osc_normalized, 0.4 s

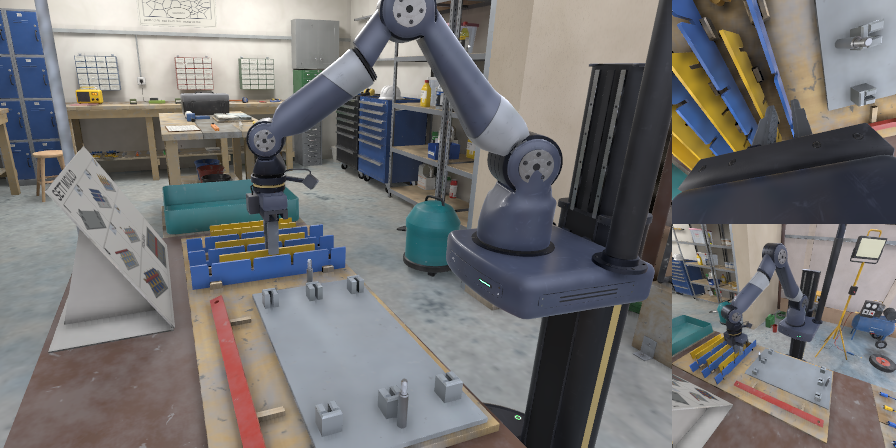R 548 -129 85, 0 0 -100, -8 100 0, 22. Base. Camera 664 751 434, -26 -91 -32, -96 28 1

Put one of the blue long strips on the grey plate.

[-0.005, -0.001, -0.105, 0.000, 0.001, -0.015, 0.60, 0.000, 0.000, 0.000]
